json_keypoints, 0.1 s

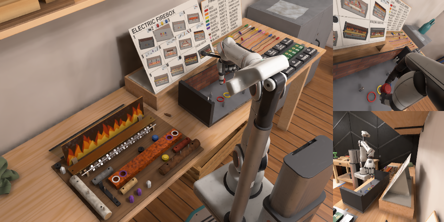R 535 -258 167, -2 2 -100, 62 -79 -3, 14, tips 22 42 176, 22 89 178, 10 64 89, -14 60 80, -31 59 72. Base. Camera -446 730 1199, 61 -40 -68, -54 -84 0
{"arm": {"points": [537.6, -259.9, 287.3, 524.3, -244.8, 167.8, 545.2, -271.4, 166.9], "thumb": [21.5, 41.6, 176.3], "index": [22.1, 89.4, 178.2], "middle": [9.7, 64.0, 89.4], "ring": [-14.1, 60.1, 79.8], "little": [-31.1, 59.4, 72.5]}, "base": [0.0, 0.0, 0.000]}

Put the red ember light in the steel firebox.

{"arm": {"points": [537.8, -263.0, 236.7, 530.3, -254.8, 116.8, 542.6, -270.5, 116.6], "thumb": [22.4, 52.7, 173.6], "index": [22.7, 79.1, 175.5], "middle": [9.7, 64.1, 89.4], "ring": [-14.2, 60.4, 79.4], "little": [-30.3, 58.6, 72.4]}, "base": [0.0, 0.1, 0.000]}
